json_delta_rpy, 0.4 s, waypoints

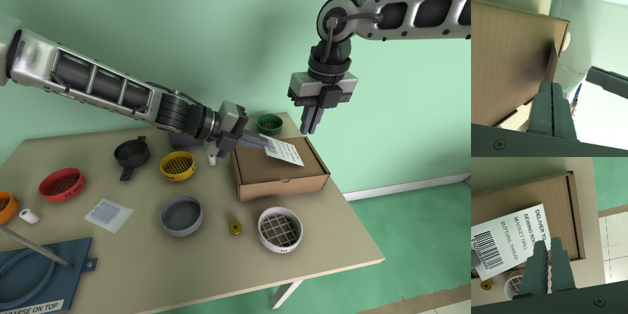R 489 -155 152, 0 0 -100, 19 -98 0, 6. L 467 -52 125, 16 -87 -47, 8 -46 88, 0. Base. Head 1 45. Camera 121 2 426, 70 1 -71, 2 -100 0

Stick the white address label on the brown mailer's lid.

{"right": {"position": {"x": -7.1, "y": 21.0, "z": -39.2}, "grip": 0.07}, "left": {"position": {"x": -1.6, "y": 8.5, "z": -20.8}, "rotation": {"roll": 0.0, "pitch": -0.1, "yaw": 0.0}}, "base": {"forward": -0.1, "left": 0.0, "turn_left": 0.0}, "head": {"pan": 0.1, "tilt": -0.1}}
